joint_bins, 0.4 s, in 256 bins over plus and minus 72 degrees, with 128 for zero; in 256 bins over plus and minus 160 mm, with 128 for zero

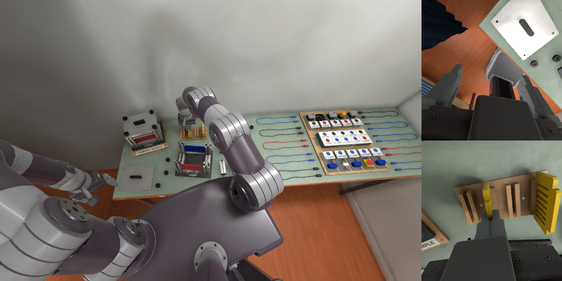R joints -8 69 19 52 1 40 26, 563 -120 68, 0 1 -100, -32 -95 0, 5. L joints 28 14 32 119 0 14 -13, 310 322 216, 1 1 -100, 25 -97 0, 94. Torso joints 831. Base. Camera 4 -25 889, 45 -20 -87, -39 -92 0

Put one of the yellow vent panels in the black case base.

127 110 131 141 128 130 130 1 128 128 128 128 128 128 128 255 128 128 128 128
